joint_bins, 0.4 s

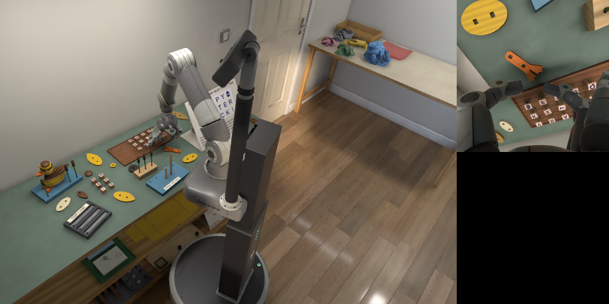R joints 23 43 -10 108 5 36 -99, 509 -266 903, 1 1 -100, 69 73 1, 32, tips 0 -29 158, 30 122 159, 0 27 160, -30 91 178. Torso joints 855. Base. Camera -350 1008 2202, 26 -70 -67, -90 -42 8

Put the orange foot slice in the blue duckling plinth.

106 130 107 129 156 131 203 54 128 128 128 128 128 128 128 128 128 128 128 128 128 128 128 128
